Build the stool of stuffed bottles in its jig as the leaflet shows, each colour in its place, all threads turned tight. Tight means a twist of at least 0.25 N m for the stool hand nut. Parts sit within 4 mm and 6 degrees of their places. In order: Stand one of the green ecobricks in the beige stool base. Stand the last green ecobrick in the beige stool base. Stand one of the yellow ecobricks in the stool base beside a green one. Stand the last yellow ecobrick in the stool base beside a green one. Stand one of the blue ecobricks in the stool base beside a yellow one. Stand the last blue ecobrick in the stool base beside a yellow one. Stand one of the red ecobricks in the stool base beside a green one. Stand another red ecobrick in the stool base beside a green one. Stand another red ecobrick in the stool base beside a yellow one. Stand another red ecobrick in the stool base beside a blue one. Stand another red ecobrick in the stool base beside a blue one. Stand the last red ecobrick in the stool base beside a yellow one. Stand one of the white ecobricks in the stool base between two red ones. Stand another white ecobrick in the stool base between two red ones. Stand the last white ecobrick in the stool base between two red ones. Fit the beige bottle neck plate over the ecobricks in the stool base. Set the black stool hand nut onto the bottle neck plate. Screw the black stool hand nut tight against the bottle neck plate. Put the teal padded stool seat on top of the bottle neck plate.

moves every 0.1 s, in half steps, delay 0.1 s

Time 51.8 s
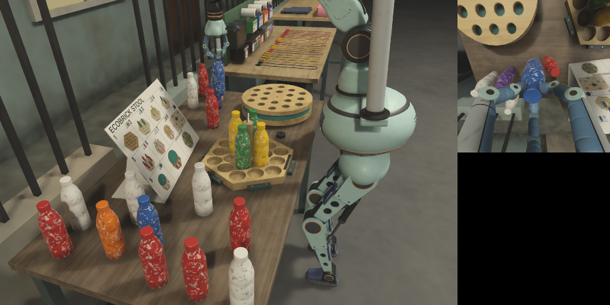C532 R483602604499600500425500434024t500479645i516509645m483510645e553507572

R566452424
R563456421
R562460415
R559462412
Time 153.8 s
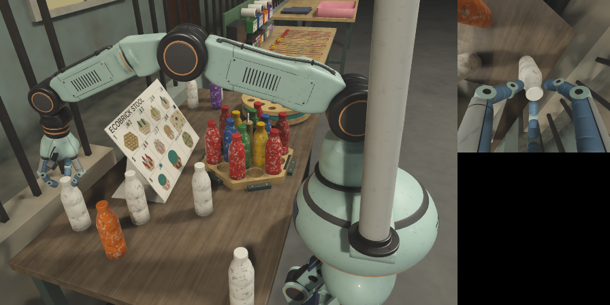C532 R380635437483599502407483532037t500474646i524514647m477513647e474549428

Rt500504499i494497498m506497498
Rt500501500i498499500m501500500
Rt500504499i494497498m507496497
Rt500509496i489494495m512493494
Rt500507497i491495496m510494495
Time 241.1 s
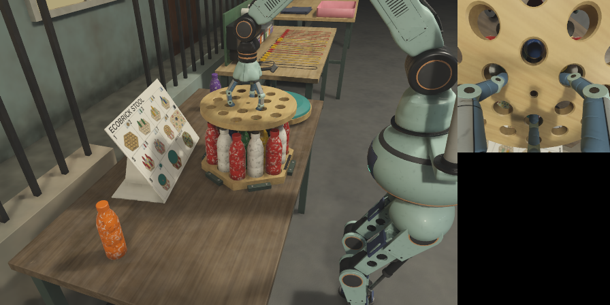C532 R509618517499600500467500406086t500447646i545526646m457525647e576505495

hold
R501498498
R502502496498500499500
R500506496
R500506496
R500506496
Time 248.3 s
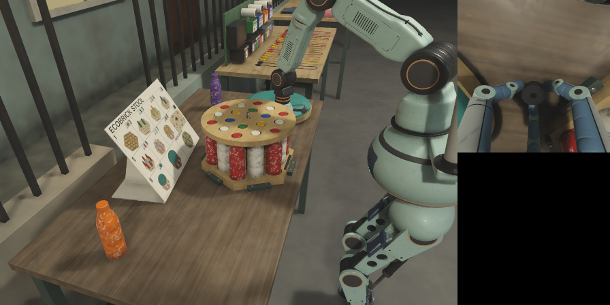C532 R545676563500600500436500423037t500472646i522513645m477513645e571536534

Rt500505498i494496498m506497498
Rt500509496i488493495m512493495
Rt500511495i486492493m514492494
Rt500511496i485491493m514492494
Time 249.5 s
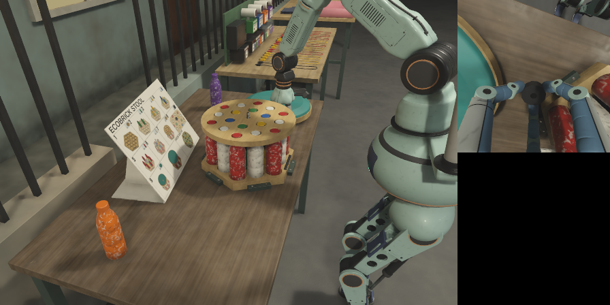C532 R545657563500600500448500415033t500475645i520512645m479512645e576524528

R500396500500476500500
R500396500500476500500
R496398498498476499500
R492402493498474499500
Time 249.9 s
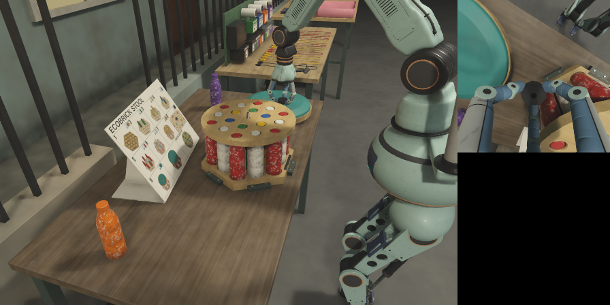C532 R545634563500600500465500407033t500475645i520512645m479512645e584510519

R484418482498472499500
R476438469500470500500m514494494
R467464460500468500500
R460480451501464498500
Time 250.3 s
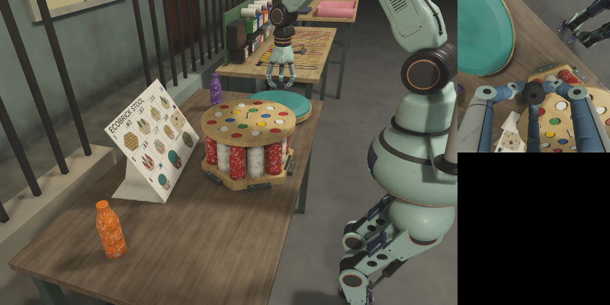C532 R541617558500600500486500401033t500475645i521512645m479512645e590502511

R451488439500460500500
R442490426498458499500
R439488419498454499500
R437488418500454500500
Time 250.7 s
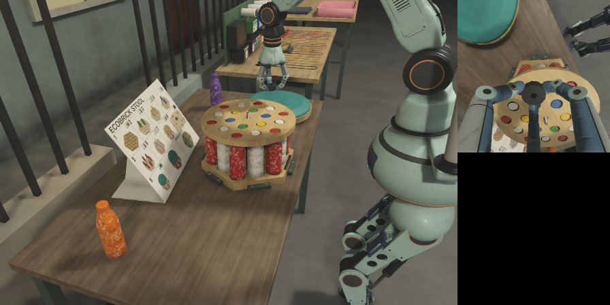C532 R530615543501600500517500402033t500475645i521512645m479512645e588501504

R438488421499454502500
R440488422497456501500
R444490427498460499500
R449492434500464500500
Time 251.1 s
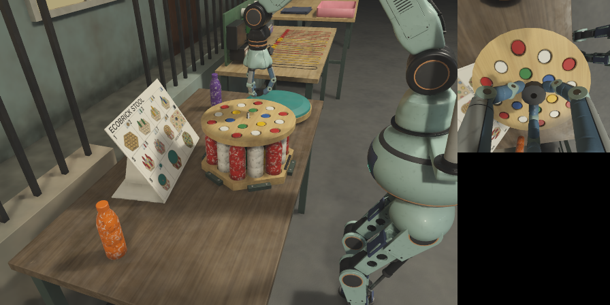C532 R517612526501600500550500413033t500475645i521512645m479512645e583501497

R464494453499472502500
R477494472499482502500
R490498485
R496500495499498502500
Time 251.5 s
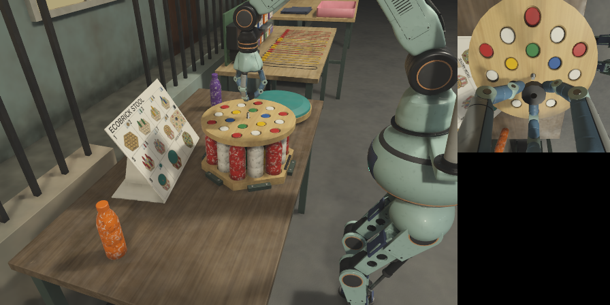C532 R510610516500600501565500424033t500475645i521512645m479512645e580503494

hold
hold
hold
R501516503
R502534505
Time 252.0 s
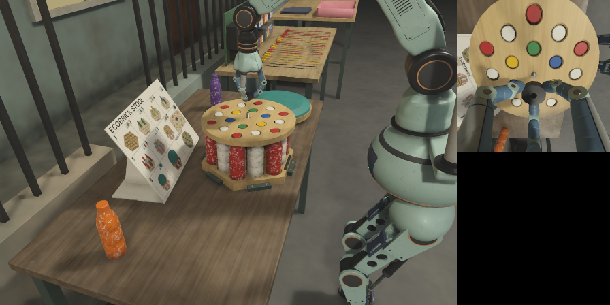C532 R510611516500600500565501424033t500475645i521512645m479512645e580503493

R501542503
R500540500
R500534500
R502526501
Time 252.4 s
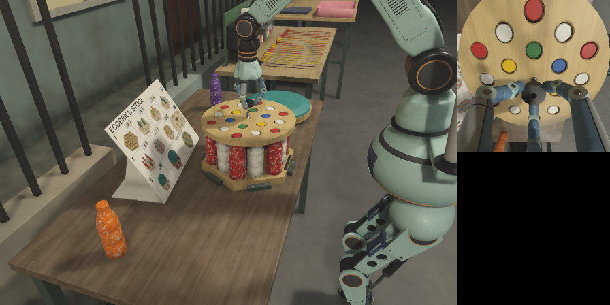C532 R510619517500600500565500424033t500475645i521512645m479512645e576505495

R502514501
hold
hold
hold
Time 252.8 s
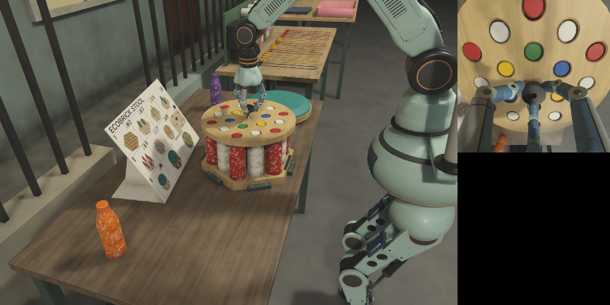C532 R510622517500600500565501424033t500475645i521512645m479512645e575507495

R498502499
R498506499
R498510499501498498500
R500512500
R500512500500500500500
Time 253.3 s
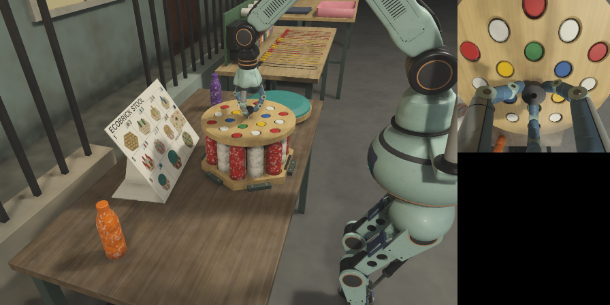C532 R510624517500600501566500425033t500475645i521512645m479512645e574507495

R500510500
R500510500
R500512500
R500510500
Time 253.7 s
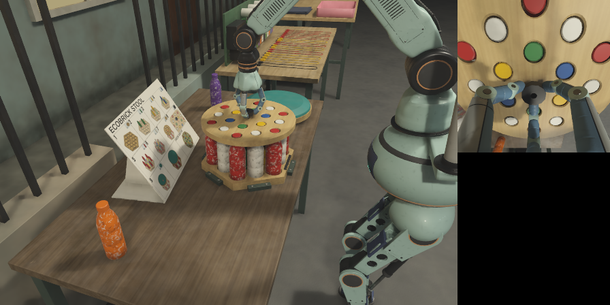C532 R510626517500600501565500424033t500475645i521512645m479512645e573508496

hold
R500500500
hold
Rt500510497i485491493m514495495
hold
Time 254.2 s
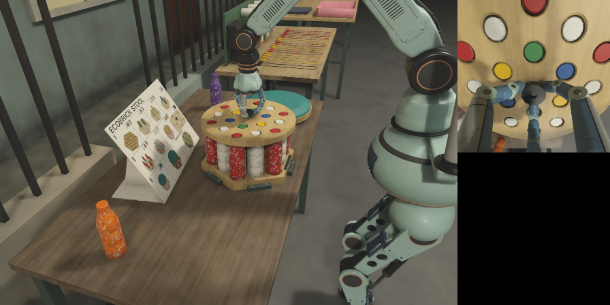C532 R510627517500600501565500424033t500475646i521512645m479512645e572509496

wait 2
R499500502498516499500
R499500502498536499500
R499500502500564500500
R500500500500590500500i484492492m513492494
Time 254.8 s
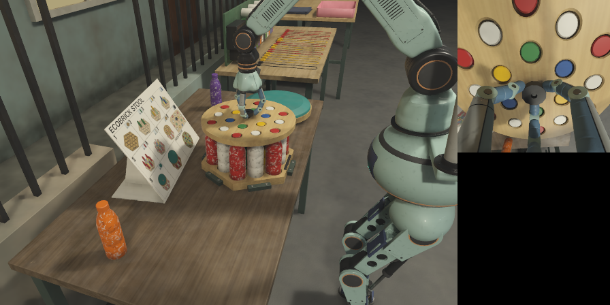C532 R509627517501600500555499416033t500475646i521512645m480514645e572509496

R500500500500600500500
R500500500500602500500
R500500500502604501500
R500500500502606501500
